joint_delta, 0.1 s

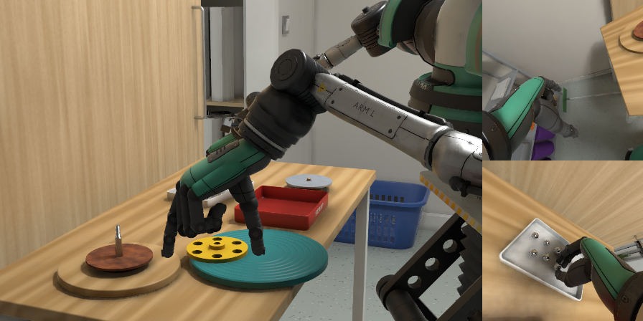R joints 44 91 -77 79 62 -26 53, 394 -660 832, -2 0 -100, 78 -63 -2, 10, tips 14 33 124, 24 60 125, 6 56 124, -10 42 57, -22 41 52. L joints 43 67 -44 136 44 -82 59, 422 200 1002, 0 0 -100, -100 0 0, 64, tips 15 7 124, 15 -100 125, 6 -44 74, -10 -40 66, -21 -39 60. Torso joints 308. Base. Camera 423 933 1292, -5 -97 -25, -100 5 -1

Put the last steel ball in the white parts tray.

R494489496489486510514490t502505499i499495499m500500500r500500500l500500500 L500501500500500500500500t500500500i500500500m500500499r500500500l500500500 B500500500
